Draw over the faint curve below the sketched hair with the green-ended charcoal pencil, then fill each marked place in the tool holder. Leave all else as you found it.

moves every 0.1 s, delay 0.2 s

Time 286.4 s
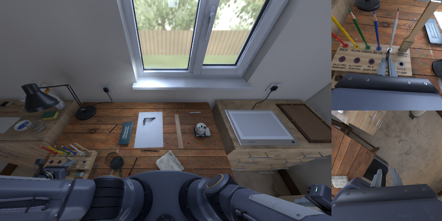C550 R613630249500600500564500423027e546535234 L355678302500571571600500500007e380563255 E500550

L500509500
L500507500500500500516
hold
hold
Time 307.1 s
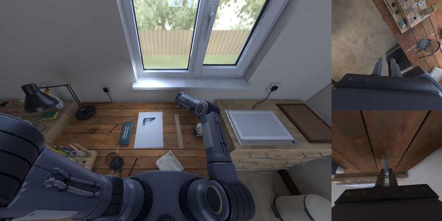C550 R565684408571570508489500599011e547605339 L377630247500600500565500576023e444533260 E500550

hold
hold
hold
B498504500
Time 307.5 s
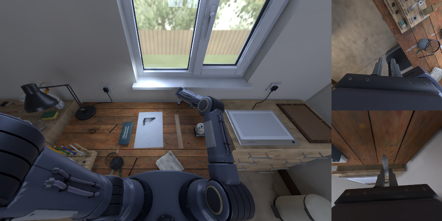C550 R565676408571570508489500599011e548599338 L377630248500600500565500576023e444533260 E500550

B494512500
B490520500
L498501498 B487528500
B483535500
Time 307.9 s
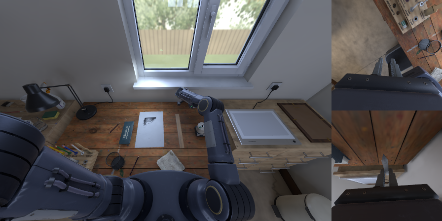C550 R565676408570571507489501599011e547599337 L377629247500600500565500576023e443533260 E500550

B480543500
B477547500
B475552500
B472558500
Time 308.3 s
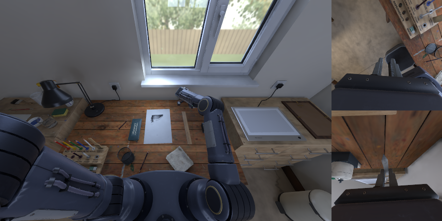C550 R565676408571570508489500599011e551599339 L377630247500600500565500576023e446533261 E500550

B472559500
B471561500
B470562500
B470562500
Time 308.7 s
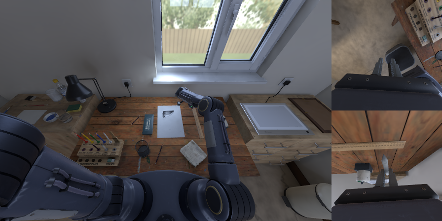C550 R565676408571570508489500599011e552599339 L377630248500600500565500576023e448533262 E500550

R500499499 B470561501
B471559501
B474554500
B476550500
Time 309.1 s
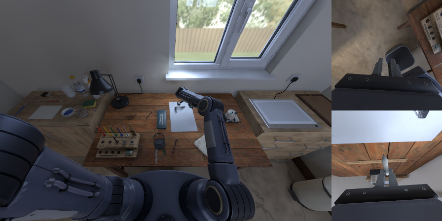C550 R565676408571570508489500599011e552599339 L377630248500600500565500576023e448533262 E500550

B479545500
B482539500
B485531500
B488524500
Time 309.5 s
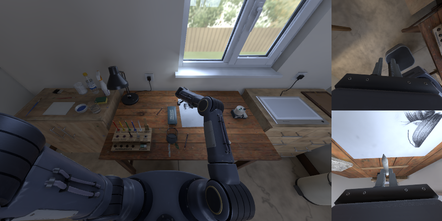C550 R565676408571570508489500599011e548600338 L377630248500600500565500576023e445533261 E500550

B493515500
B496508500
hold
hold
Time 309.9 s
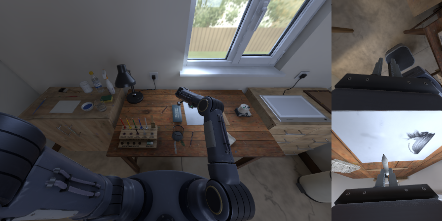C550 R566676409571570508489500599011e549600338 L378630248500600500565500576023e445533261 E500550

hold
hold
R483492480500510507500
R465485462500521514500
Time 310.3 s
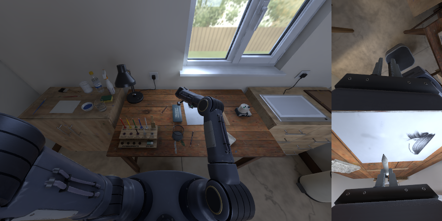C550 R565676408571570508489500599011e548600338 L377630248500600500565500576023e444533260 E500550

R457480454501525517500
R457481455502525517500
R457481456503526517500
R456481456505526517500
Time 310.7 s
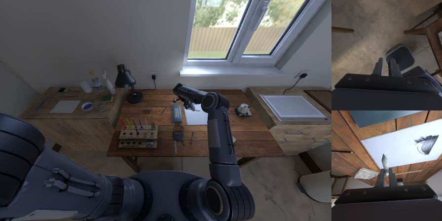C550 R551670394556583491517499599011e550591336 L377630248500600500565500576023e444533260 E500550

R457481458507526517500e521470483
R456480458508526516500
R456480459509526515500
R456480460510525514500
